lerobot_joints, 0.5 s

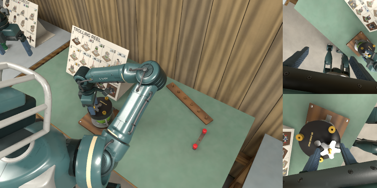R joints 120 29 -115 117 -70 71 165, 369 -89 158, 0 0 -100, -100 -6 0, 52. L joints 147 33 -122 81 -46 102 -140, 438 209 415, 0 0 -100, 0 -100 0, 110. Torso joints 371. Base. Camera -223 -403 990, 64 9 -77, 11 -99 -3
{"right_j1.pos": 120.4, "right_j2.pos": 29.0, "right_j3.pos": -115.4, "right_j4.pos": 117.3, "right_j5.pos": -69.6, "right_j6.pos": 70.7, "right_j7.pos": 165.0, "right_grip.pos": 47, "left_j1.pos": 147.0, "left_j2.pos": 32.8, "left_j3.pos": -121.8, "left_j4.pos": 81.0, "left_j5.pos": -45.5, "left_j6.pos": 102.1, "left_j7.pos": -140.4, "left_grip.pos": 100, "t1.pos": 371.1, "forward.pos": 0.0, "left.pos": 0.0, "turn_left.pos": 0.0}

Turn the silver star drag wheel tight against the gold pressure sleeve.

{"right_j1.pos": 116.7, "right_j2.pos": 30.7, "right_j3.pos": -111.3, "right_j4.pos": 117.4, "right_j5.pos": -72.4, "right_j6.pos": 74.2, "right_j7.pos": 130.5, "right_grip.pos": 58, "left_j1.pos": 147.0, "left_j2.pos": 32.7, "left_j3.pos": -121.8, "left_j4.pos": 81.0, "left_j5.pos": -45.5, "left_j6.pos": 102.1, "left_j7.pos": -140.4, "left_grip.pos": 100, "t1.pos": 371.2, "forward.pos": 0.1, "left.pos": -0.1, "turn_left.pos": 0.0}
